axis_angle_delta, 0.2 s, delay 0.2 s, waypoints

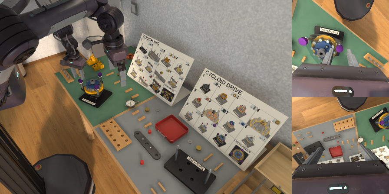R 485 -242 399, 0 0 -100, 0 100 0, 110. L 379 150 161, 0 0 -100, -66 75 0, 40. Base. Camera 300 -854 869, 33 65 -68, 89 -45 0

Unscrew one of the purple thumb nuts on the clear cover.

right position: 0.0 0.0 0.0
left position: 0.1 -0.2 -1.5; rotation: -0.14 0.90 0.41 0.3
base: 0.0 0.0 0.0
